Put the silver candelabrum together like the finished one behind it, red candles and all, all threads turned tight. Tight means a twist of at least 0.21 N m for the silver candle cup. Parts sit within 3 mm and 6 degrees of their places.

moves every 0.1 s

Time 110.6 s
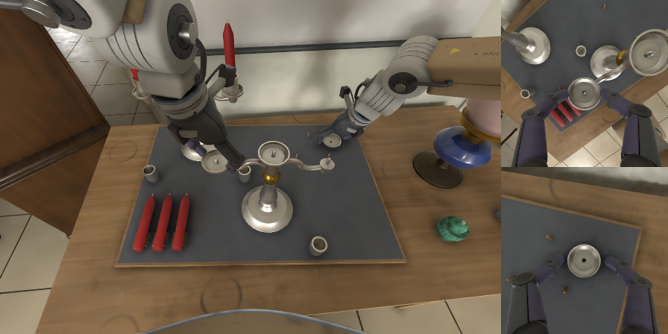C554 R560625368493593537598500521065t500459646i500540647e595533304 L486581315511598518584500445047t500532646i500468646e427496293 E499554

hold
hold
Rt500505500i500495500 Lt500492498i500510498
Lt500497500i500504500
Rt500505500i500495500 Lt500501500i500499500
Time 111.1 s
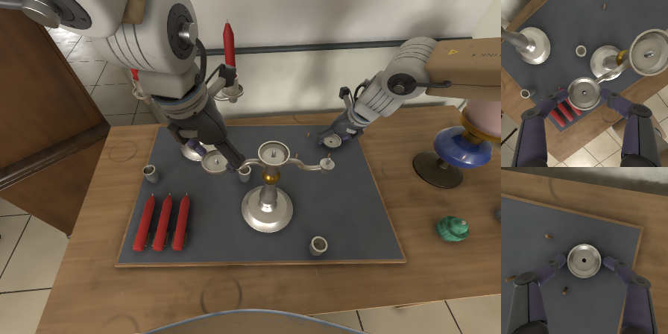C554 R560625368493593537598500521057t500463646i500537647e595533304 L486581315511598518584500445049t500533646i500467647e427496293 E499554

Rt500505500i500495500 Lt500504500i500497500
Rt500505500i500495500 Lt500505500i500495500
Rt500505500i500495500 Lt500508500i500492500
Rt500502499i500497499 Lt500506500i500494500
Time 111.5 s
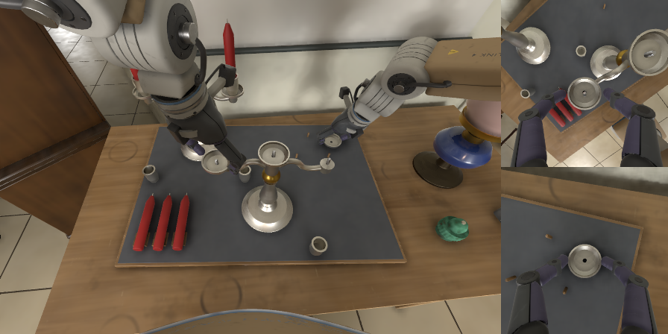C554 R560625368493593537598500521051t500467646i500534647e595533304 L486581315511598518584500445062t500540646i500461647e427496293 E499554

Rt500505499i500492499 Lt500503500i500497500
Rt500508498i500487497
Rt500509498i500486497
R499496498t500510498i500486497 L498499497
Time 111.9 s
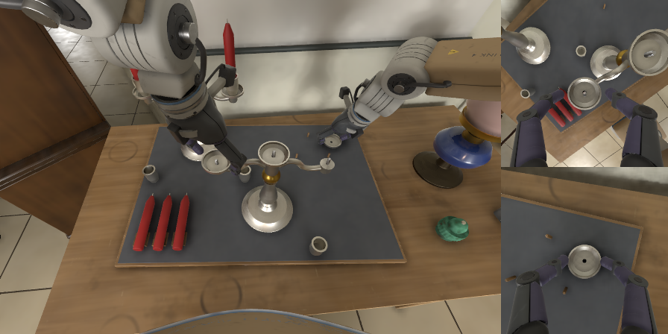C554 R560625368493593537598500521049t500467646i500533646e595533304 L486581315511598518584500445065t500541646i500460647e427496293 E499554

R499486498 L494499490
R499474496500498500500 L487500482500499500500
R497460489499493500500 L475503479501496500500
R494448481499488500500 L463509479501491500500
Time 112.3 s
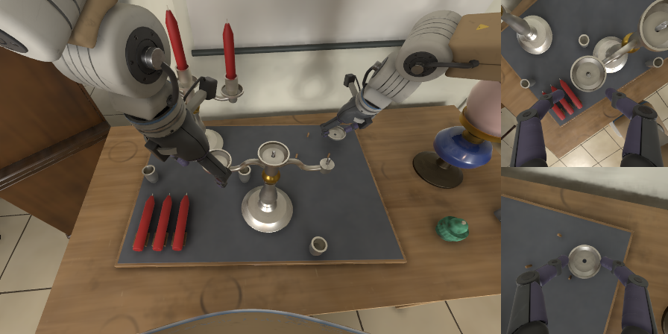C554 R560613365490593536596500527049t500467646i500533646e598526302 L478582308511598519586501449065t500541646i500460647e422495292 E499554

R492443473499484499500 L453516484502486500500
R490443468498481499500e513462482 L446521491503481501500
R489446464498478499500 L446524504504477501500
R489450461498477499500 L451527516505476500500e474518501
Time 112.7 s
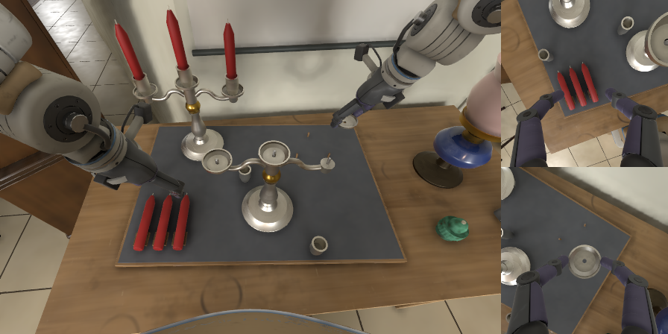C554 R556589352481593531584499554049t500467646i500533646e606510294 L456592308504596526597502476065t500541646i500460647e408500291 E499554

R487456454499476500500 L458528530506475500500e479524505
R485463448499477501500 L465527539506475499500e485527507
R485473446500479501500 L473525544506478499500
R485482447500483501500 L478522543506483499500
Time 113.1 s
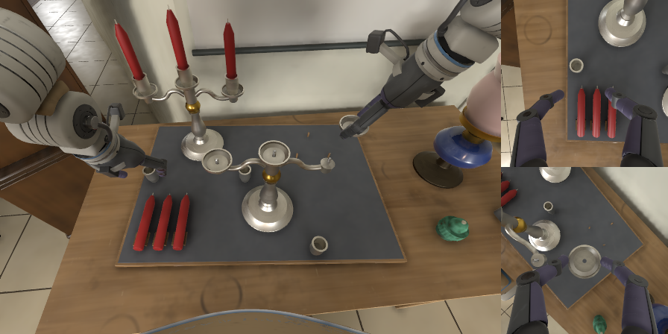C554 R550576330472593525564499577049t500467646i500533646e613502284 L442604324496594533599501510065t500541646i500460647e400510294 E499554

R488490457499488501500 L485516534505488500500
R491494469499492501500 L490511525504493500500
R494497480 L495506517503496500500
R495499486499498500500 L497503511
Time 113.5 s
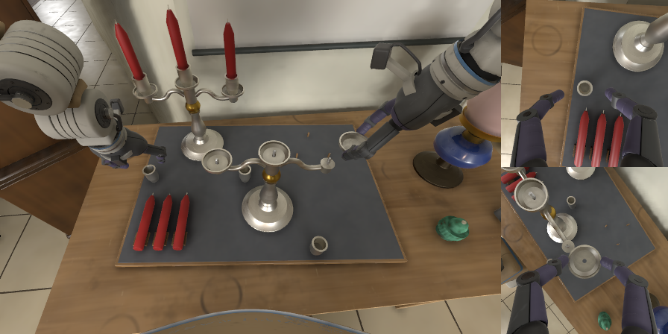C554 R546574319469593521556499583049t500467646i500533646e617501280 L438609335492593536598500521065t500541646i500460647e400517296 E499554

R497499493 L499500504
R499499497500499500500
L500499499
hold
hold
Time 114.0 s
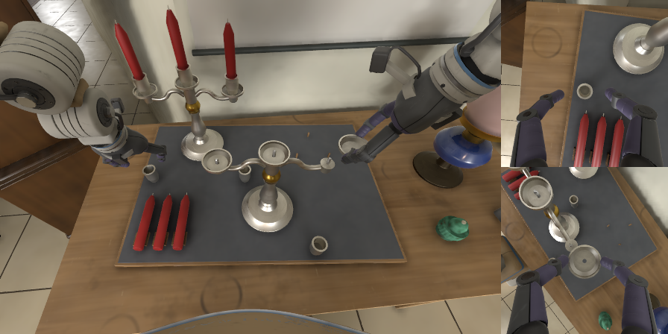C554 R546574318469593521555499584049t500467646i500533646e616501280 L438609335492593537598500520065t500541646i500460647e400517296 E499554

hold
hold
R492499497
R484500495e487494508
R481501495e484493509
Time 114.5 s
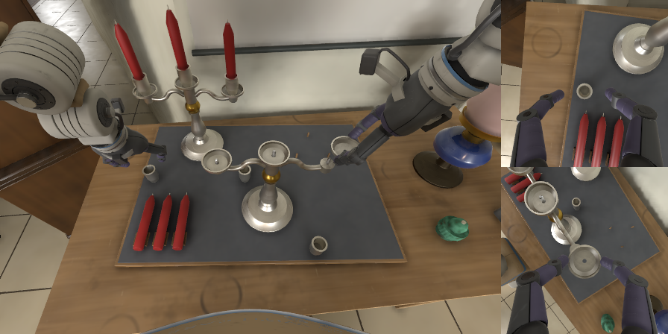C554 R542575317469593521555500584049t500467646i500533646e614499281 L438609335492593537598500520065t500541646i500460647e400517296 E499554

R482502495
R486502496
R492501497499500501500
R496502498
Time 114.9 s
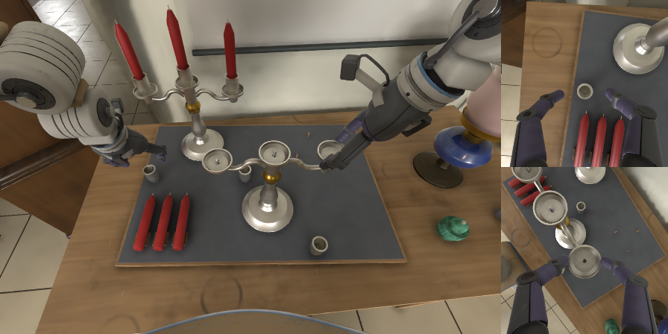C554 R536576316469593520555501584049t500467646i500533646e609498284 L438609335492593537598500520065t500541646i500460647e400517296 E499554

R499502499
R500502499
R500503499
R500505499
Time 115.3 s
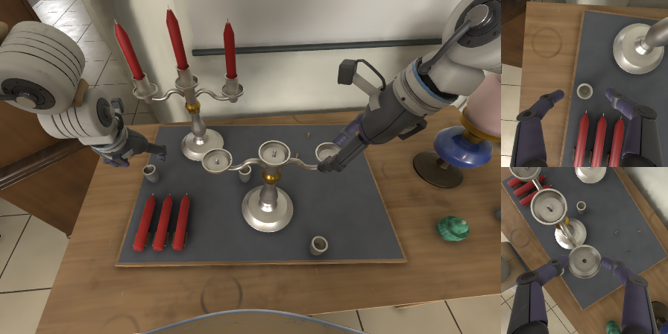C554 R536578316469593520555501584049t500467646i500533646e609499285 L438609335492593537598500520065t500541646i500460647e400517296 E499554

R500507498
R500507498
R500505499
hold
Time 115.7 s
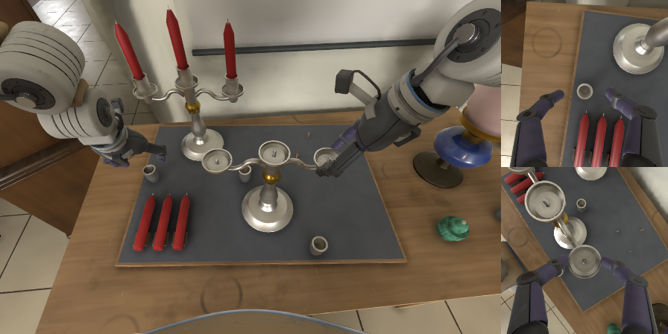C554 R536581316469593520555501584049t500467646i500533646e609501286 L438609335492593537598500520065t500541646i500460647e400517296 E499554

hold
hold
L500504499t500489500i500511500
L500511499t500497500i500505500
L500516500t500496500
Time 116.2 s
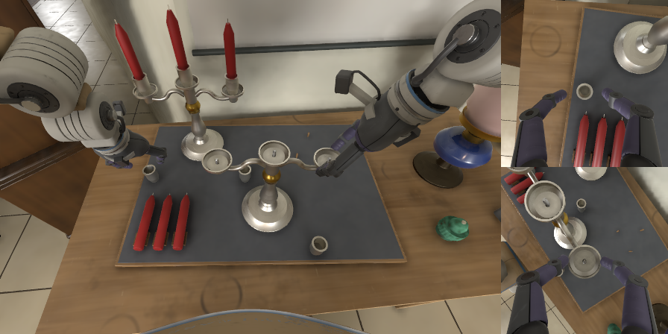C554 R536581316468593520555501584049t500467646i500533646e609501286 L438611335492593537598500520053t500535646i500466647e400519296 E499554

L500517500t500495500i500505500
L500515499t500495499i500505499
L500511498t500496500i500505500
L500508499t500497499i500504499
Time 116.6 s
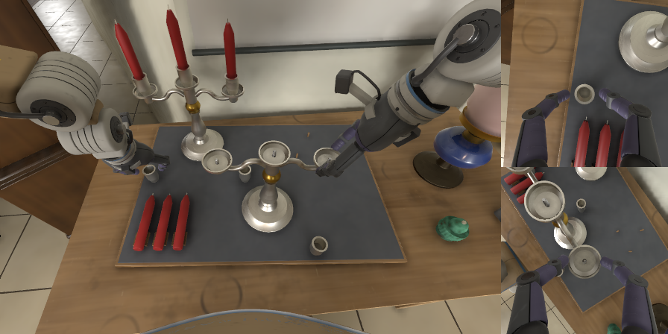C554 R536581316469593520555501584049t500467646i500533646e609501286 L438618336492593537598500520045t500531646i500470646e401524298 E499554

L500506499t500493499i500509499
Lt500499500i500501500
Li500498501
Li500496501
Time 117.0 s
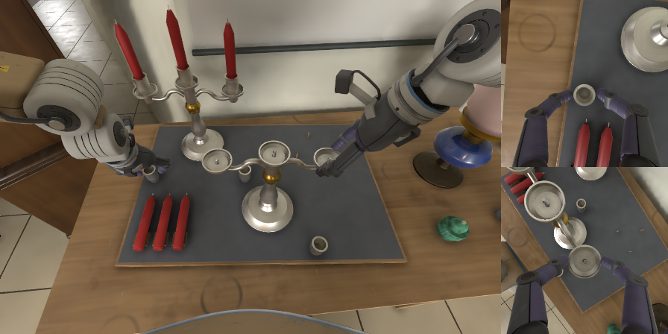C554 R536581316468593520555501584049t500467646i500533646e609501286 L438620336492593537598500520038t500528646i500473646e401525298 E499554

hold
Rt500507499i500490498 Lt500495500i500505500
Rt500502500i500496500 L500499499t500495500
Rt500499500i500501500 Lt500495500i500505500
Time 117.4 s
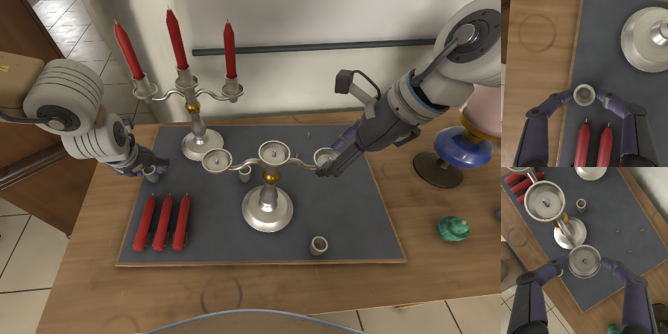C554 R536581316468593520555501584050t500466646i500533647e609501286 L438620336492593537598500520033t500525646i500475647e401525298 E499554

Rt500497500i500503500 Lt500495500i500505500
Rt500495500i500505500 Lt500495500i500505500
Rt500493500i500507500 Lt500495500i500505500
Rt500495500i500505500 Lt500501500i500502500
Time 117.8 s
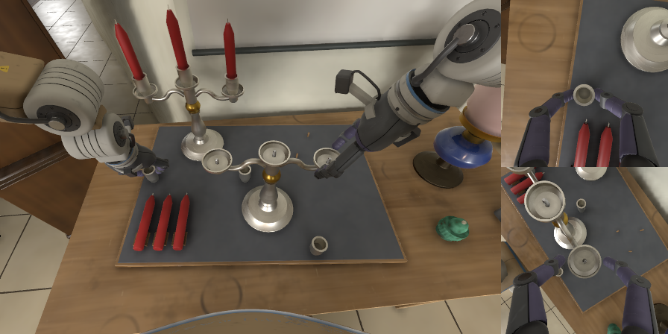C554 R536581316468593520555501584062t500460646i500539647e609501286 L438620336492593537598500520025t500521646i500479647e401525298 E499554

Lt500497499i500505498
Lt500494497i500510496
Lt500490497i500513495
R501499498 L500497499
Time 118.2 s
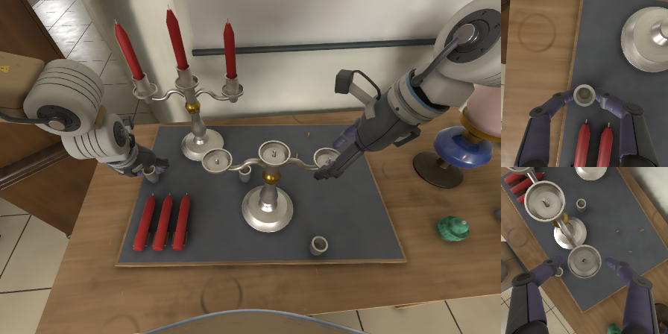C554 R536581316468593520555501584065t500459646i500540647e609501286 L438620336492593537598500520023t500520646i500480646e401525298 E499554

R508499494 L500487499
R514500488 L501475498
R514506482 L504461497499505500500e495473491
R511514477500499499500 L508448497498511500500e495466487
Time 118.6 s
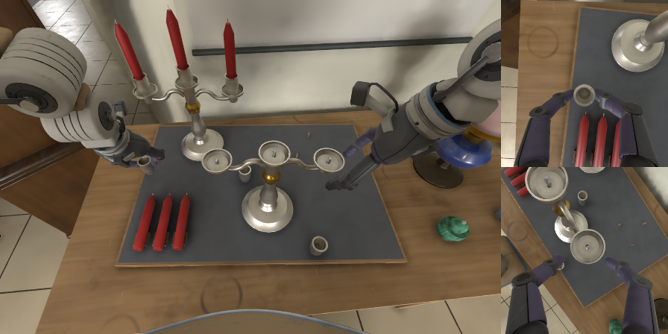C554 R541583310468593520555501584065t500459646i500540647e614502284 L439608335494593537599500515023t500520646i500480646e399518296 E499554

R502527471498496494500 L514444495497517501500e497464485
R494539465496493489500 L521444492496521501500
R488542466493488483500e439500537 L528448491496525500500
R486539469490484479500e424502536 L535450489496528500500
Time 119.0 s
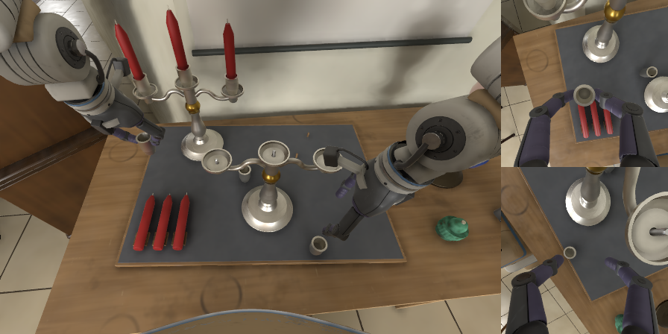C554 R539600297485598510543498590065t500459646i500540647e600503293 L449585332505594532598501483023t500520646i500480646e399504290 E499554

R488530477491487482500 L541455487497529500500
R492520484494492489500 L546460485499530499500
R496512489497496495500 L551467483500530499500
R498507493498497498500 L554472483500530498500
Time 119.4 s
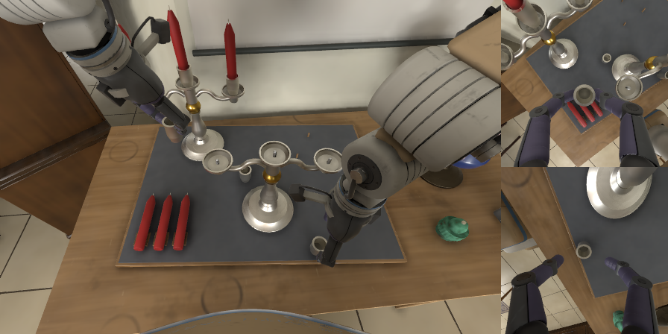C554 R536608290500600501532499595065t500459646i500540647e580506301 L470570326518595526581500442023t500520646i500480646e406495287 E499554

R500503496 L555479483501529498500
R500500498500500500500 L554484483502526497500
L554489483502522497500
L549493484502518497500
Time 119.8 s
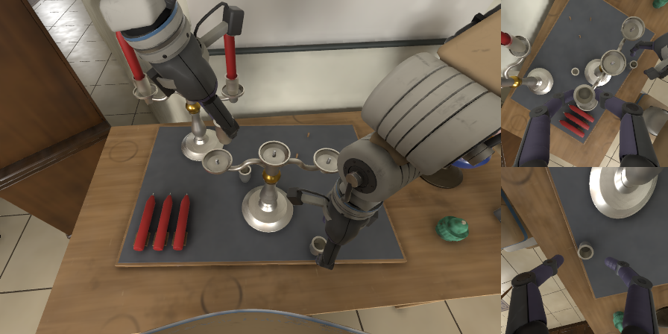C554 R536609290500600500531500595065t500459646i500540647e578507302 L493564319530594519556500417023t500520646i500480646e419492289 E499554

L538495487502513498500
L527497491502508498500e519498500
L517498494501504499500
L509498496500502499500
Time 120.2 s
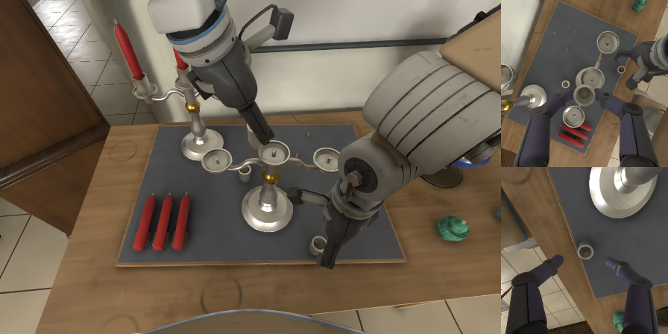C554 R536609290500600500531500595065t500459646i500540647e578507302 L504563316533593518546501411023t500520646i500480646e427491289 E499554

L504498497500501499500
L501499498
hold
hold
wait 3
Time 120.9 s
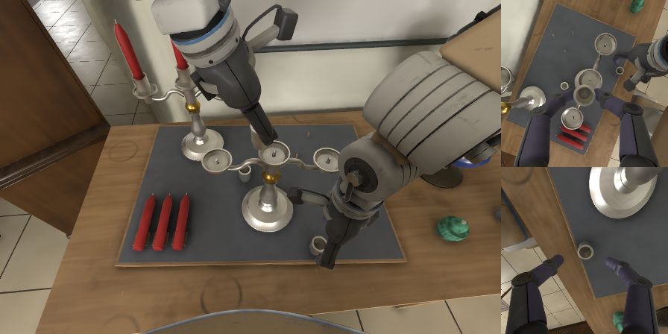C554 R536609290500600500531500595065t500459646i500540647e578507301 L505563315534593517545500411023t500520646i500480646e428491290 E499554

L505500498
L510502498
L512502499
L511502499
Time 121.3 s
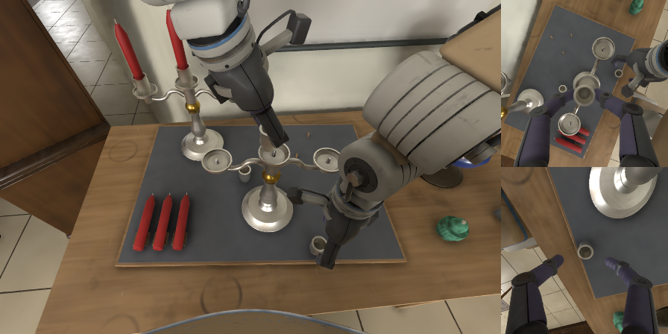C554 R536609290500600500531500595065t500459646i500540647e578507302 L509564315534593517545500411023t500520646i500480646e431491290 E499554

L509502498
L506502498
L502502499
L500502499
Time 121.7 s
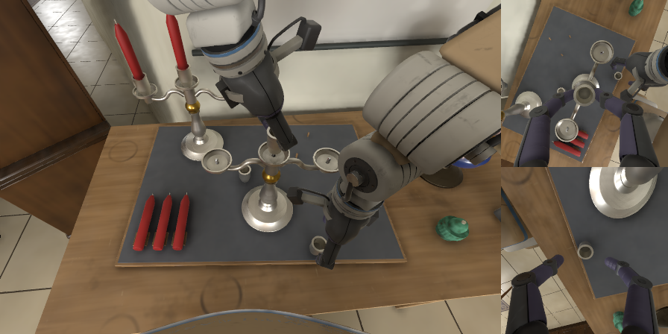C554 R536609290500600500531500595065t500459646i500540647e578507302 L511566315534593517545500411023t500520646i500480646e434492291 E499554

L499502499
L499503499
L499504499
L499505498
